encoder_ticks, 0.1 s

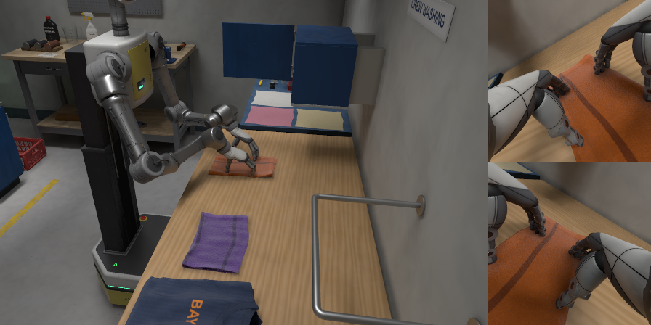R joints 27 30 -63 105 5 -64 74, 558 -40 821, 0 19 -98, 99 12 2, 98, tips 9 -6 134, 25 108 135, 7 108 135, -12 109 131. L joints 8 12 -35 106 -1 -69 41, 556 81 821, 1 -19 -98, -100 6 -2, 99, tips 9 7 133, 25 -108 135, 6 -109 135, -11 -109 131. Torso joints 825. Base. Camera 802 -1524 1749, -13 85 -51, 99 15 1
2356,2386,1327,3245,2102,1315,2890,98,9,-6,134,25,108,135,7,108,135,-12,109,131,2142,2183,1652,3255,2037,1267,2518,99,9,7,133,25,-108,135,6,-109,135,-11,-109,131,825,0,0,2048

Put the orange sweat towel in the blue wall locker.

2355,2386,1326,3240,2103,1320,2889,98,10,-5,134,25,107,135,7,108,135,-12,108,131,2144,2182,1653,3249,2039,1269,2518,98,9,5,133,24,-107,135,6,-108,135,-11,-109,131,824,0,0,2048
